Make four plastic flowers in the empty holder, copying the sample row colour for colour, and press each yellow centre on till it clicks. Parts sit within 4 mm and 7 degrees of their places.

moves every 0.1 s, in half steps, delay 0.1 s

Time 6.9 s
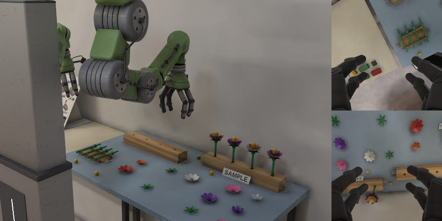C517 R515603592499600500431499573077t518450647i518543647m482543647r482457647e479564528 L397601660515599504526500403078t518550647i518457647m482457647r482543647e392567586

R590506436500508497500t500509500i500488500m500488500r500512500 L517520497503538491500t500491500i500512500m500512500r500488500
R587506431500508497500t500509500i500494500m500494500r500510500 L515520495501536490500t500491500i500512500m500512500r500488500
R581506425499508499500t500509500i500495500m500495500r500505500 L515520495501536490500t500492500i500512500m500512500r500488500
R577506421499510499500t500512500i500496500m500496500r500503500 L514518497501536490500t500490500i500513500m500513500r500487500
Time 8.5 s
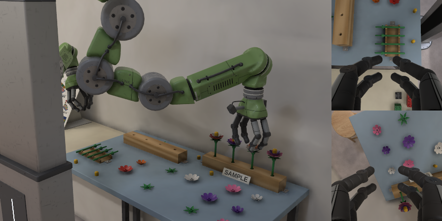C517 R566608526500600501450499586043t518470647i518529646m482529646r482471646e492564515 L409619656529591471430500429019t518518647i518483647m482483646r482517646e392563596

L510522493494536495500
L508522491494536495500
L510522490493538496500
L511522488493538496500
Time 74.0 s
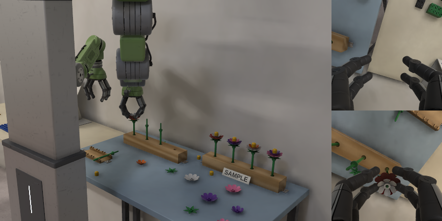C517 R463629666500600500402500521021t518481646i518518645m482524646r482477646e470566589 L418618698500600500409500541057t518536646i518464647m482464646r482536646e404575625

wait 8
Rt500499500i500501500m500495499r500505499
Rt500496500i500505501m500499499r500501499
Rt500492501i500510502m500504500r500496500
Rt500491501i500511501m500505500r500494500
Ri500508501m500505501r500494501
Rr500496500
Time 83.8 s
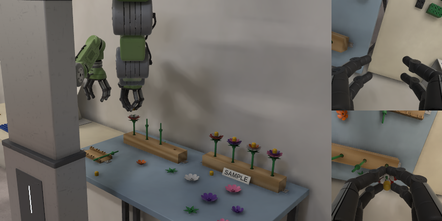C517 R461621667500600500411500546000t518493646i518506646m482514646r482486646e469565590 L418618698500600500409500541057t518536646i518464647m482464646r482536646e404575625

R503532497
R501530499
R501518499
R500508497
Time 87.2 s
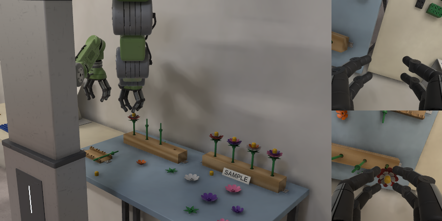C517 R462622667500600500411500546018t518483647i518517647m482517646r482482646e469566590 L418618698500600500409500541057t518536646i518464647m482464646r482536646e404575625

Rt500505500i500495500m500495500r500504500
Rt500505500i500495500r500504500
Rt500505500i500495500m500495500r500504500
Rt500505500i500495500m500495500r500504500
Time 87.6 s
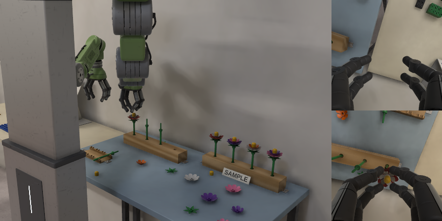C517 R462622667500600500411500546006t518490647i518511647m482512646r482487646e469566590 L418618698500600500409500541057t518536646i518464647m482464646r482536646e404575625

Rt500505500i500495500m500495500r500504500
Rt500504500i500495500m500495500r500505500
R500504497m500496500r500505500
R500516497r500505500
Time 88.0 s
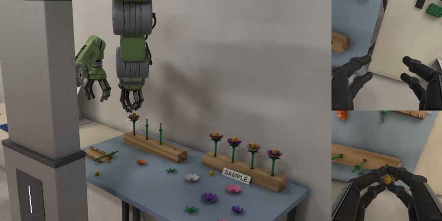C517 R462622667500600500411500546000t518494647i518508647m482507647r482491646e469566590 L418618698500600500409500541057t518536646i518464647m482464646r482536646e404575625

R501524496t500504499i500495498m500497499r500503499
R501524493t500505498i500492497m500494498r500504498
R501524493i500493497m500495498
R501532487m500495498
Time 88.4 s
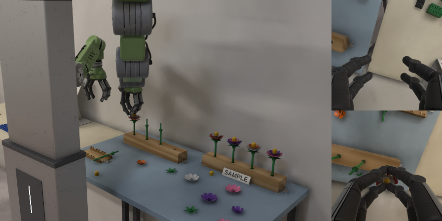C517 R462625667500600501411500546000t518495647i518507648m482506647r482492647e469567589 L418618698500600500409500541057t518536646i518464647m482464646r482536646e404575625

R502536486i500492497m500495498r500506498
Rm500494498
Ri500493497
Rm500494499
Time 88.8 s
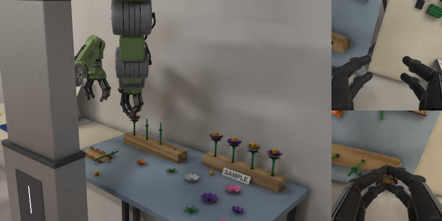C517 R462626667501600503411499546000t518495647i518507648m482506646r482491646e469568589 L417618698500600500409500541057t518536646i518464647m482464646r482536646e404575625

hold
hold
Rt500504498i500494497
R501528487
R501516490t500503498
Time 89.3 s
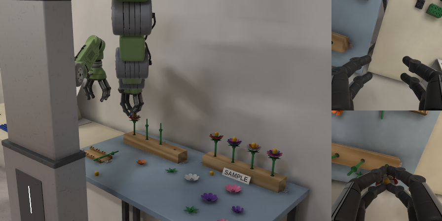C517 R462626667501600503411499546000t518495647i518507647m482506646r482491646e469568589 L418618698500600500409500541057t518536646i518464647m482464646r482536646e404575625

R501508493
R501504496
R500500497i500495497
R500500494t500503498
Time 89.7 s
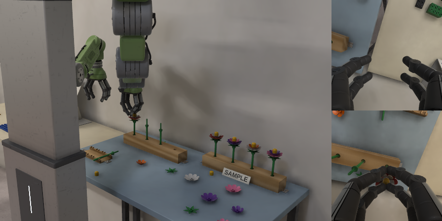C517 R462626667500600501411500546000t518494647i518506647m482505646r482491646e469567589 L418618699500600500409500541057t518536646i518464647m482464646r482536646e404575625

R500498494
R500496494i500495498
R500490494
R500478497r500505498
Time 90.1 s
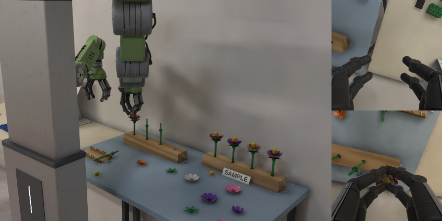C517 R462625667500600500411500546000t518494646i518507646m482505647r482492646e469567590 L418618698500600500409500541057t518536646i518464647m482464646r482536646e404575625

R501476499
hold
Rm500495498
Rt500502498i500496498
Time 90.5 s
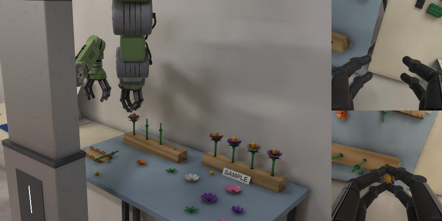C517 R462622667500600500411500546000t518494646i518507646m482505647r482492646e469566590 L418618698500600500409500541057t518536646i518464647m482464646r482536646e404575625

Rm500496498
hold
Rr500504498
Rt500503499
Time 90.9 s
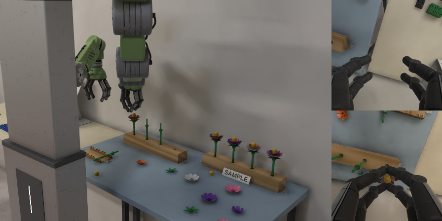C517 R462622667500600500411500546000t518493646i518506646m482505647r482492646e469566590 L418618698500600500409500541057t518536646i518464647m482464646r482536646e404575625

hold
Rm500496498
hold
hold
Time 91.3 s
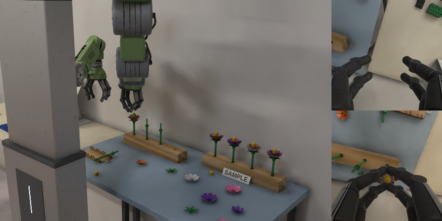C517 R462622667500600500411500546000t518493646i518506646m482505646r482492646e469566590 L418618698500600500409500541057t518536646i518464647m482464646r482536646e404575625

R519496474500502500500t500502499 L508508469493504504500t500497500i500503500m500503500r500497500
R541496451500506500500t500496500i500503500m500503499r500498499 L516518436485508508500t500492500i500508500m500508500r500492500
R562496432500508500500t500485501i500515501m500514500r500488500 L525526409476510511500t500488500i500512500m500512500r500488500
R571494421500510500500t500479501i500522501m500521501r500482501 L529530396474510514500t500488500i500512500m500512500r500488500
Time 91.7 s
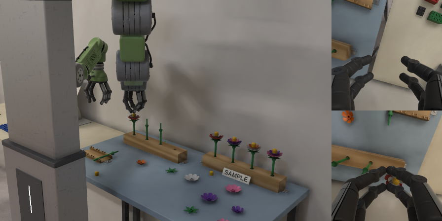C517 R467622661500600500413500549000t518491646i518507646m482506646r482491646e471569585 L420621690497600493410500544048t518531646i518468647m482468647r482532646e404575622

R575496417500510500500m500519501r500483501 L531534392472512515500t500489500i500512500m500512500r500488500
R575496417499510499500i500511500 L529534393472512515500t500497499i500505499m500505499r500496499
R575496417499510499500t500498500r500496500 L528534394472512515500t500499500i500501500m500501500r500499500
R574496418499510499500i500501500m500501500 L526536393474512516500t500500501i500501500m500501500r500499500
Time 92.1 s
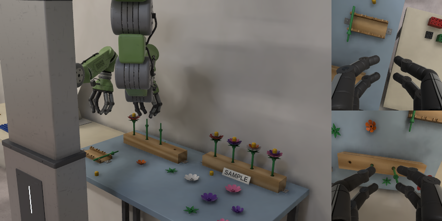C517 R485620642500600501417499555040t518472647i518528647m482526647r482474647e478576567 L426628665483595472415500553026t518521646i518479646m482480646r482521646e406572611

R574496418499510499500i500499500 L528536392472514518500t500497500i500504499m500504499r500496499
R577496418499510499500t500501500 L531534392472512518500t500499500i500502500m500501500r500499500
R577496418497510500500 L531534392475512518500t500498500i500502500m500502500r500498500
R575498417497510500500 L529534393475512518500t500497500i500503500m500503500r500498500
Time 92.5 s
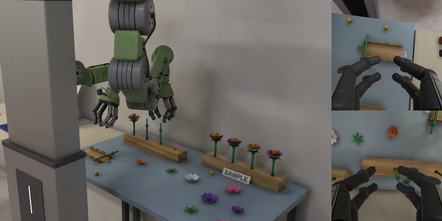C517 R498620628500600501420499560039t518472647i518527647m482526647r482474647e481578556 L431635645469586459420500559022t518519646i518481646m482481646r482519646e408569608

R575498417499510499500t500501500i500499500 L526538396475512518500t500499500i500501500m500501500r500500501
R575496417499510499500 L525542406476510516500t500497499i500504499m500504499r500497499
R574496418499510499500e501500476 L518546434482508513500t500501500i500499500m500499500r500500501e537496516
R574496418499510499500 L510542469488504510500e535502522
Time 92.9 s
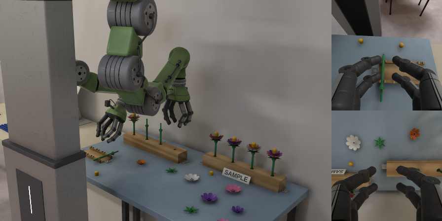C517 R514619611499600501425499566037t518473647i518526647m482526647r482474647e482579545 L436643624454573449425500567017t518517646i518484646m482484646r482517646e412568606

R575496420499510499500 L505526491i500498501m500498501e519508515
R575496420499510499500 L500510497497500500500
R574494418499510499500
R572498417499510499500
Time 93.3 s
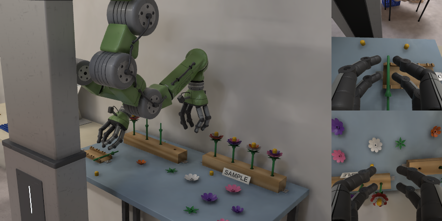C517 R532618592499600501430499572037t518474647i518526647m482526647r482474647e482578538 L437647622451569447426500568021t518518646i518482647m482482647r482518647e417569609

R574496418499510499500
R575496417499510499500
R574496418499510499500
R570496426499510499500
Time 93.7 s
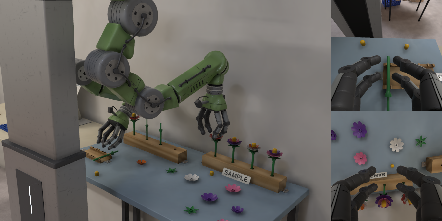C517 R545618578499600501435499576036t518474647i518526647m482526647r482474647e483577537 L437647622451569447426500568021t518518646i518482647m482482647r482518647e417569609

R553496440
R537496458497504497500
R518498478
hold
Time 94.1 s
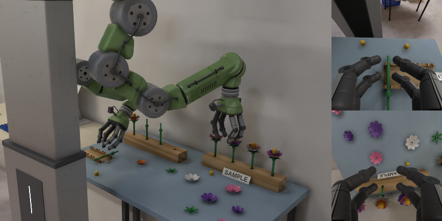C517 R556617567500600500438500579036t518474647i518526647m482526647r482474647e488576537 L437647622451569447426500568021t518518646i518482647m482482647r482518647e417569609

R499498499
hold
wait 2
R497500500
R496500502 L497502500
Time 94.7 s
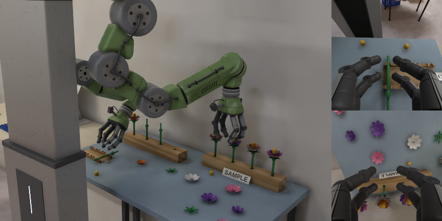C517 R556617566500600500439500579036t518474647i518526647m482526647r482474647e488576537 L437647622451569447426500568021t518518646i518482647m482482647r482518647e417569609

hold
hold
hold
L497516503
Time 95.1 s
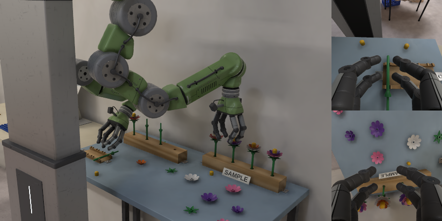C517 R556617567500600500439500579036t518474647i518526647m482526647r482474647e488576537 L437648622451569447426500568021t518518646i518482647m482482647r482518647e417569609

L497532506
L497536506
L499532504
L497528500501500499500
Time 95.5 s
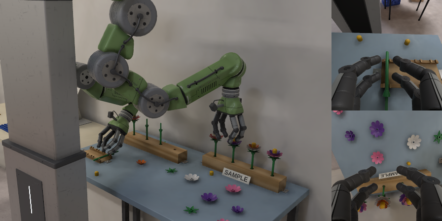C517 R556617567500600500439500579036t518474647i518526647m482526647r482474647e488576537 L437654623451569446426500568021t518518646i518482647m482482647r482518647e418573611

L499522499
L499512499
L499504499
hold
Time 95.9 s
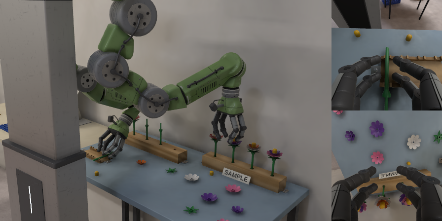C517 R556617567500600500439500579036t518474647i518526647m482526647r482474647e488576537 L437658623451569447426500567021t518518646i518482647m482482647r482518647e418576611

hold
Lt500496500i500505500m500505500r500494500
hold
Lt500495500i500505500m500505500r500494500
Lt500495500i500505500m500505500r500494499
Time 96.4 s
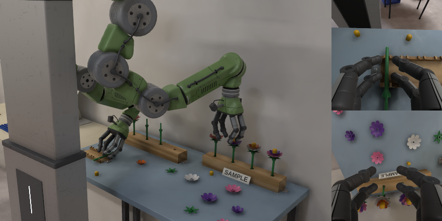C517 R556617567500600500439500579036t518474647i518526647m482526647r482474647e488576537 L437658623451569447426500568015t518515646i518485647m482485647r482515647e418576611

Lt500496500i500505500m500505500r500494500
Lt500496500i500505500m500505500r500494500
Lt500496501i500506500m500506500r500500499
Lt500496500i500506500m500500499r500500499
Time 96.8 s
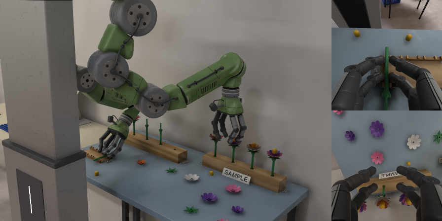C517 R556617567500600500439500579036t518474647i518526647m482526647r482474647e488576537 L437658623451570447426500568004t518510646i518490647m482489647r482510648e418576611

L499484499503500497500t500495500m500500499
L501456499508502491500t500498498i500504497m500507497r500491497
L518440498518504484500t500495497i500509495m500512496r500486495
Re500502500 L547440497529506472500t500498498i500504497m500508497r500491497e462470453
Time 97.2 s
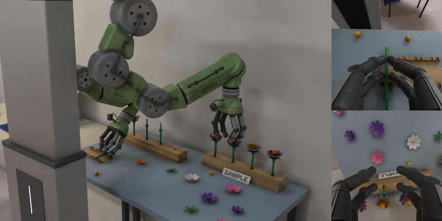C517 R556618567500600500439500579036t518474647i518526647m482526647r482474647e488576537 L437654623453572449426500568000t518507647i518494647m482489647r482511647e416574609

L572450496537508463500m500507498
L588462497540510461500
L590472497538510459500
L592474499537508458500m500508497
